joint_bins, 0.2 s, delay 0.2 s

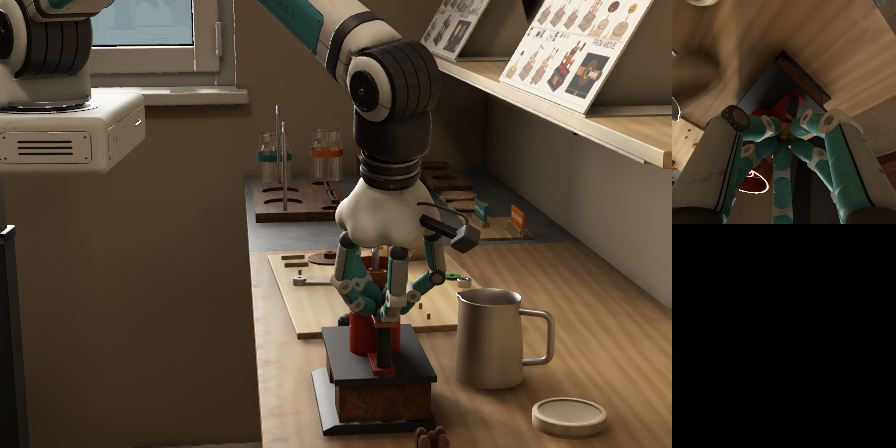R joints 47 59 62 11 73 134, 522 -438 145, -2 29 -96, -99 10 5, 17, tips 0 -18 144, 19 -2 144, 7 16 143, -10 10 142, -13 -6 142. Torso joints 761. Base. Camera 472 -1560 488, 0 97 -22, 100 0 -1

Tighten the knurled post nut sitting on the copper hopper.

128 128 128 128 128 128 3 128 131 126 125 127 126 128 124 126 132 126 126 131 131 125 128 128 128 128
